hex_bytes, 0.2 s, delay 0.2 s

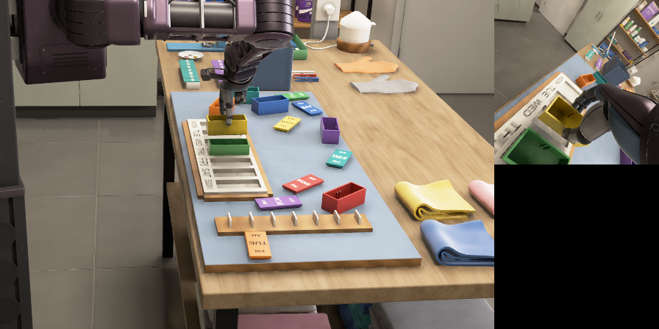R -10 673 1772, 1 100 0, -15 0 99, 35, tips 13 15 105, 20 62 106, 6 63 106, -9 36 47, -18 35 43. Base. Camera 773, 2 41 91, 100 -5 0

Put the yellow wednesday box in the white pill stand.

7F980281A800800800BE6800800800800800800800800800800800800800800800800800800
